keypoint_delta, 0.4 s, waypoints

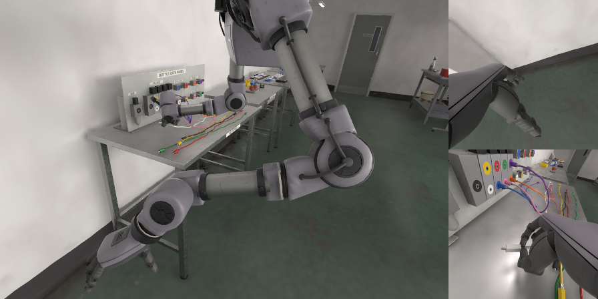R -297 473 1208, -40 91 13, 40 5 92, 0, tips 14 36 108, 21 52 110, 5 45 63, -12 43 56, -28 40 51. L -190 478 347, 0 100 0, 100 0 6, 96, tips 15 12 123, 26 -105 124, 5 -106 125, -16 -106 122, -40 -102 103. Base. Camera 542, 2 45 90, 100 -5 0

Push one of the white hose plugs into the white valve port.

R493481532507498541521498531t503511495i499489493m500499502r500500500l500500500 L500500500 B500500500
